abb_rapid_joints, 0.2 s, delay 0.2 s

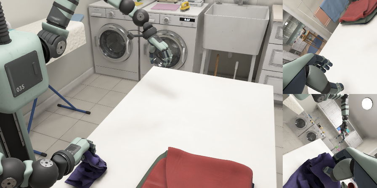R joints 114 55 37 108 -10 -41 -105, 432 -117 73, 0 53 -85, 1 85 53, 3, tips 13 35 102, 15 51 105, 3 50 105, -10 46 103. L joints 167 25 -18 109 -3 -20 -38, 497 370 196, 0 1 -100, -99 16 0, 49, tips 12 -8 105, 18 -70 106, 3 -70 105, -11 -71 102. Torso joints 647. Base. Camera 825 -594 640, -34 79 -51, 92 39 -1
T_ROB_R: MoveAbsJ [113.6,55.4,36.6,107.6,-10.5,-40.7,-104.5], vmax, fine, tool0;
T_ROB_R: g_MoveTo 2.6;
T_ROB_R: Set_thumb [13.1,35.3,102.3];
T_ROB_R: Set_index [14.8,51.5,105.4];
T_ROB_R: Set_middle [2.7,49.7,104.5];
T_ROB_R: Set_ring [-10.4,46.3,102.8];
T_ROB_L: MoveAbsJ [167.3,25.4,-18.4,109.0,-3.2,-19.7,-37.6], vmax, fine, tool0;
T_ROB_L: g_MoveTo 49.5;
T_ROB_L: Set_thumb [12.5,-8.3,104.6];
T_ROB_L: Set_index [17.7,-70.4,105.5];
T_ROB_L: Set_middle [3.0,-70.4,105.4];
T_ROB_L: Set_ring [-10.7,-70.8,102.1];
Set_torso [646.8];
Set_base [0.0,0.0,0.0];

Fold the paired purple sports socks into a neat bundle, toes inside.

T_ROB_R: MoveAbsJ [104.6,56.7,38.9,101.2,-18.5,-48.2,-105.1], vmax, fine, tool0;
T_ROB_R: g_MoveTo 0.0;
T_ROB_R: Set_thumb [16.7,61.1,87.5];
T_ROB_R: Set_index [16.7,31.0,96.6];
T_ROB_R: Set_middle [4.1,41.9,101.4];
T_ROB_R: Set_ring [-10.1,44.8,102.3];
T_ROB_L: g_MoveTo 49.7;
T_ROB_L: Set_thumb [12.6,-8.1,104.5];
T_ROB_L: Set_index [17.7,-70.2,105.5];
T_ROB_L: Set_middle [3.0,-70.6,105.4];
T_ROB_L: Set_ring [-10.7,-70.6,102.1];
Set_base [0.1,0.2,0.0];
